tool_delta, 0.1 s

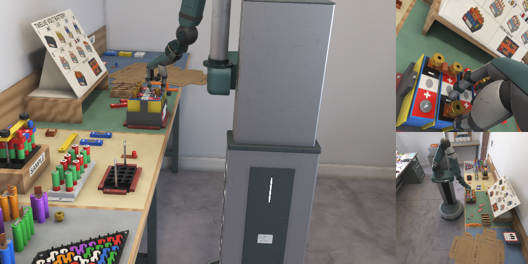R -133 478 1606, 1 100 1, -88 0 48, 7, tips 2 31 125, 29 61 126, 6 44 72. Base. Camera 1431, 1 37 93, 100 -4 0

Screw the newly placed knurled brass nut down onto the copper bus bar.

R500500500500500500493t505511499i497490498m500500499 B500500500
